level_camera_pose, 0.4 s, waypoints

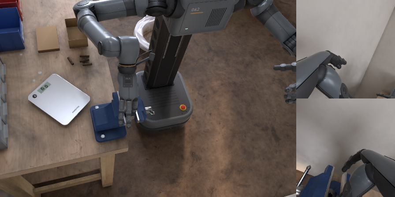R 54 896 477, 4 100 -7, 5 -7 -100, 96, tips 17 -13 122, 26 73 125, 6 153 101, -22 144 97. L 513 647 462, -90 43 -5, 7 26 96, 96, tips 17 13 122, 29 -106 123, 6 -107 125, -18 -107 121. Camera 1950, 12 87 49, 99 -13 0
R513724369504600493505493400096t500500500i500500500m500500500r500500500 L628662365410543495507526596096t500500500i500500500m500500500r500500500

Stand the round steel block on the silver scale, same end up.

R511725370501600493507493400096i500501500
